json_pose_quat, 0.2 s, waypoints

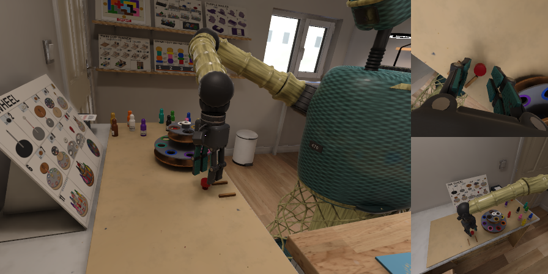R 651 59 950, -1 0 -100, 42 -91 0, 46. Camera 883 577 1282, -36 -86 -38, -93 35 9
{"arm": {"position": [0.651, 0.059, 0.950], "rotation": [0.000, 0.977, 0.214, -0.004], "gripper": 0.046}}

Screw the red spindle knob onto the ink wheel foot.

{"arm": {"position": [0.652, 0.058, 0.933], "rotation": [0.003, 0.977, 0.214, -0.001]}}
